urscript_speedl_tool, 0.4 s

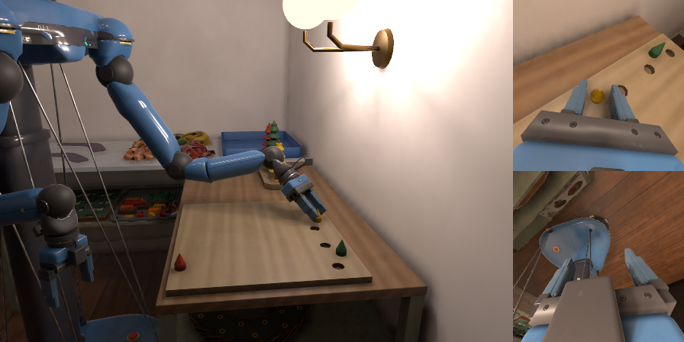R -439 513 721, 0 100 0, -31 0 -95, 94. L 189 431 991, 61 64 -46, -61 0 -79, 42. Base. Camera 1276, 0 29 96, 100 -1 0

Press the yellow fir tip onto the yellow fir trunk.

speedl(in_tool([0.000, 0.000, 0.000, 0.00, 0.00, 0.00]), a=5) # right
rq_move(0) # right
speedl(in_tool([-0.011, -0.001, 0.009, 0.00, 0.00, 0.00]), a=5) # left
rq_move(255) # left
set_base([0.000, 0.000, 0.000])
